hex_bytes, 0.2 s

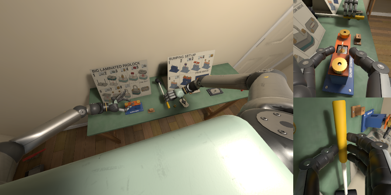R 167 703 407, -80 58 -18, -56 -82 -13, 12, tips 0 -15 144, 23 15 146, 0 15 146, -23 15 147. L -129 643 338, 89 31 33, 34 4 -94, 26, tips 0 23 145, 23 -101 131, 0 -21 147, -23 -103 129. Base. Head -16 58. Camera 1599, 0 85 52, 100 0 0

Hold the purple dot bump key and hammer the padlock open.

7F583B78462182D87BFFF800800800800800800800800800800800800800800800800800800CB5800800800800800800800800800800800800800800800800800
